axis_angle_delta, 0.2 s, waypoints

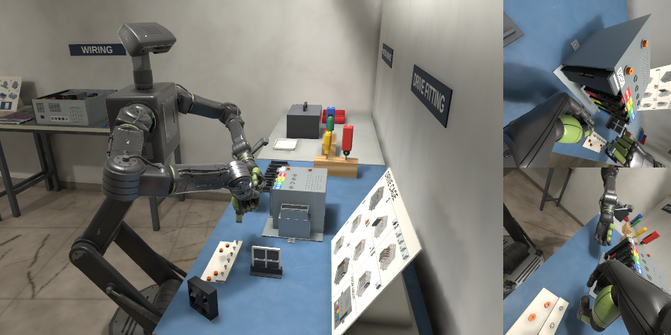R 366 -268 89, 0 2 -100, 13 99 2, 9, tips 18 30 106, 18 64 108, 7 43 74, -10 40 66, -21 39 59. L 408 -63 111, -1 -100 4, -53 4 85, 0, tips 15 -44 124, 22 -54 126, 4 -51 125, -13 -51 121, -28 -53 109. Base. Camera 457 -1319 676, -5 93 -37, 100 4 -3

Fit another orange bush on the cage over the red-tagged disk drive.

right position: -2.7 -2.8 -3.3; rotation: -0.10 -0.03 0.99 6.0; gripper: 0.8; thumb: 0.0 0.0 0.0; index: 0.0 0.0 0.0; middle: 0.0 0.0 0.0; ring: 0.0 0.0 0.0; little: 0.0 0.0 0.0
left position: 0.0 0.0 0.0; thumb: 0.0 -0.3 -0.1; index: -0.1 0.2 0.0; middle: 0.0 0.1 0.0; ring: 0.0 0.0 0.0; little: 0.0 0.0 0.0
base: 0.0 0.0 0.0
